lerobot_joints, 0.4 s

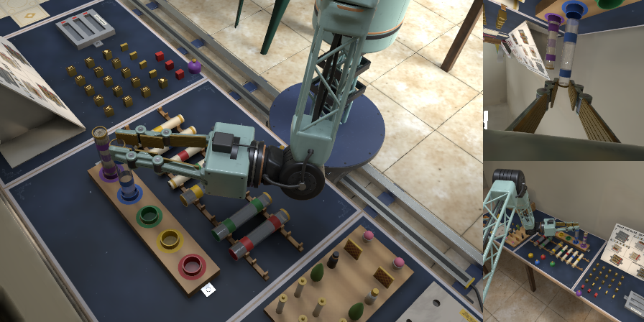R joints -30 71 89 -100 86 -20, 970 165 196, 65 -76 0, 76 65 0, 28. Torso joints 224. Base. Camera 1202 711 896, -43 -43 -79, -75 66 5
{"j1.pos": -30.3, "j2.pos": 70.9, "j3.pos": 88.9, "j4.pos": -99.7, "j5.pos": 86.5, "j6.pos": -20.2, "grip.pos": 16, "t1.pos": 223.7, "forward.pos": 0.0, "left.pos": 0.0, "turn_left.pos": 0.0}

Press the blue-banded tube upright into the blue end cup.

{"j1.pos": -30.4, "j2.pos": 71.1, "j3.pos": 88.9, "j4.pos": -99.9, "j5.pos": 86.4, "j6.pos": -19.8, "grip.pos": 11, "t1.pos": 223.7, "forward.pos": 0.1, "left.pos": 0.0, "turn_left.pos": 0.0}
